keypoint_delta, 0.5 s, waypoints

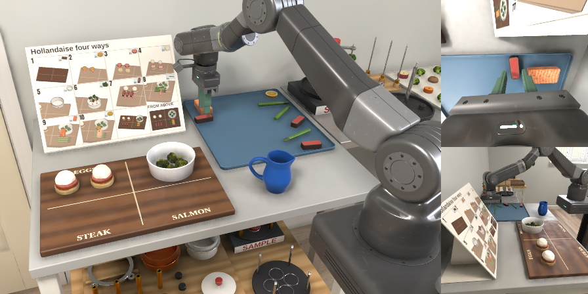R -35 639 1201, -2 100 -1, -39 0 92, 33. Base. Camera 696, 1 55 83, 100 -3 0

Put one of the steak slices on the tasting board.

R500536501497499504499499496 B500500500
